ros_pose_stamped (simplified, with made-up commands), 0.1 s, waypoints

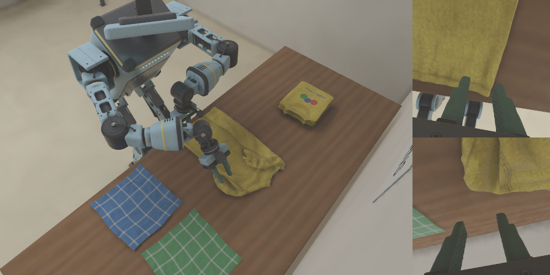R 746 -167 888, 64 -4 -77, 7 100 1, 39. L 449 -88 865, 5 0 -100, -3 -100 0, 29. Base. Camera 1061 -679 1903, -39 47 -79, 74 67 4
right_pose: {position: {x: 0.7456, y: -0.1672, z: 0.8876}, orientation: {x: 0.032, y: 0.939, z: -0.008, w: 0.341}}
right_gripper: {position: 0.0389}
left_pose: {position: {x: 0.4487, y: -0.0884, z: 0.8646}, orientation: {x: 1.000, y: -0.017, z: 0.026, w: 0.001}}
left_gripper: {position: 0.0292}
base: {forward: 0.0000, left: 0.0000, turn_left: 0.000}

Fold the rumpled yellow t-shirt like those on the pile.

right_pose: {position: {x: 0.7476, y: -0.1640, z: 0.8842}, orientation: {x: 0.032, y: 0.940, z: -0.008, w: 0.341}}
left_pose: {position: {x: 0.4454, y: -0.0948, z: 0.8592}, orientation: {x: 1.000, y: -0.019, z: 0.023, w: 0.002}}
base: {forward: -0.0005, left: -0.0002, turn_left: 0.000}
